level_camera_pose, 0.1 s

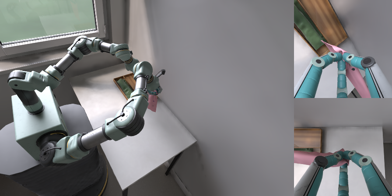R 136 680 686, 44 85 28, 11 26 -96, 0, tips 0 -5 147, 6 4 148, -8 7 148. L 18 699 867, 44 85 28, 71 -52 47, 2, tips 0 8 147, 7 -6 147, -6 -7 146. Base. Camera 1788, 8 73 67, 99 -11 0
R534670422544585528511526404000t500500500i500500500m500500500 L504675467544585528571448547002t500500500i500500500m500500500 B500500500

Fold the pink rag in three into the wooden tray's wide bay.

R543670427544585529511526404011t500516491i482489487m520487486 L513675472544585529571447546002t500486493i483511489m515512490
